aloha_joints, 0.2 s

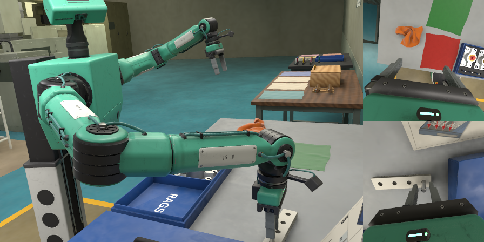R joints 80 58 -89 83 86 -82 47, 639 -435 53, -1 0 -100, -37 -93 0, 30. L joints 100 69 -75 105 -85 98 -162, 562 403 331, 24 -9 -97, -33 -94 0, 110. Torso joints 678. Base. Camera 508 -1120 526, -9 96 -27, 99 8 -7
[1.741, 1.206, -1.307, 1.832, -1.477, 1.713, -2.836, 1.00, 1.391, 1.004, -1.551, 1.449, 1.497, -1.431, 0.828, 0.27, 0.678, 0.000, 0.000, 0.000]

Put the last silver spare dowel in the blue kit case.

[1.741, 1.206, -1.307, 1.832, -1.477, 1.713, -2.836, 1.00, 1.392, 1.005, -1.550, 1.450, 1.498, -1.433, 0.828, 0.04, 0.678, 0.000, 0.000, 0.000]
